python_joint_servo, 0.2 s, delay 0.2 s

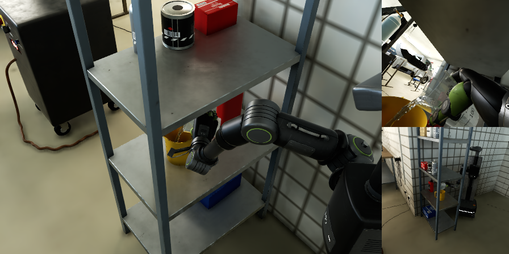R joints 117 2 -12 89 88 78 -12, 486 -447 192, 15 -80 -58, -21 -60 77, 79, tips 15 -4 112, 25 93 112, 6 89 114, -11 89 111, -29 93 93. Torso joints 585. Camera 404 514 1096, 8 -71 -70, -99 -11 0
arm.servo_j([2.040, 0.030, -0.216, 1.562, 1.541, 1.357, -0.210])
arm.gripper.move(0.079)
arm.move_thumb(0.015, -0.004, 0.112)
arm.move_index(0.025, 0.093, 0.112)
arm.move_middle(0.006, 0.089, 0.114)
arm.move_ring(-0.011, 0.089, 0.111)
arm.move_little(-0.029, 0.093, 0.093)
torso.move(0.585)

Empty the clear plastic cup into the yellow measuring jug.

arm.servo_j([2.046, 0.035, -0.209, 1.523, 1.548, 1.357, -0.425])
arm.gripper.move(0.064)
arm.move_thumb(0.018, 0.031, 0.113)
arm.move_index(0.024, 0.081, 0.114)
arm.move_middle(0.007, 0.079, 0.114)
arm.move_ring(-0.011, 0.085, 0.111)
arm.move_little(-0.029, 0.094, 0.093)
